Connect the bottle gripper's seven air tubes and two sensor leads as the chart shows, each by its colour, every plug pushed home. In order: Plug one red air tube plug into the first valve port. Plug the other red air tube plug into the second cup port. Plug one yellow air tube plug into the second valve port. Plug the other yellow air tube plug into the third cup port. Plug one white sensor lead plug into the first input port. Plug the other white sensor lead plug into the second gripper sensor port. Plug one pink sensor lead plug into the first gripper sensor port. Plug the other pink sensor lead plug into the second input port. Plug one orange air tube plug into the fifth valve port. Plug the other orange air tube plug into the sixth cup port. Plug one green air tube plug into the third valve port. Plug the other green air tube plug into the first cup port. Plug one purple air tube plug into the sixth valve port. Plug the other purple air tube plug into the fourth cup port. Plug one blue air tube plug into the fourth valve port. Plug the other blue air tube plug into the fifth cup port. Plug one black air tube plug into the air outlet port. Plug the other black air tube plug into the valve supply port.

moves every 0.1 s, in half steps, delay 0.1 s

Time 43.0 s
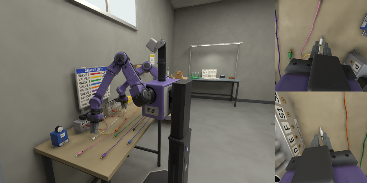C512 R462618586510597524592500461018e522511586 L421618462490597476407500537019e473495487

R501546498500498500500 L500546503500502500500
R501524498 L502524501
hold
hold
R500500500500500500497 L500500500500500500497
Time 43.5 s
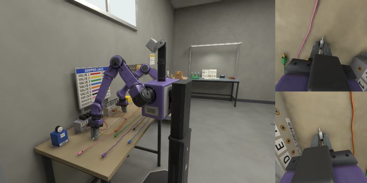C512 R462626586510597524592500462018e518517586 L421626462490597476407500538019e465500488

hold
R500500500500500500483 L500500500500500500481
hold
L500498500
hold
hold
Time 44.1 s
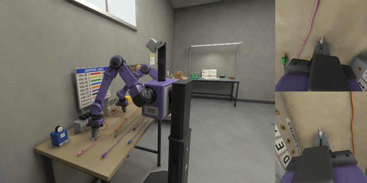C512 R462626586510597524592500462010e518517586 L421626462490597476407500538010e465500488

L500500500
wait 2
Le495496489
Le492492477
Le490490466
Le489492463
Le491492461
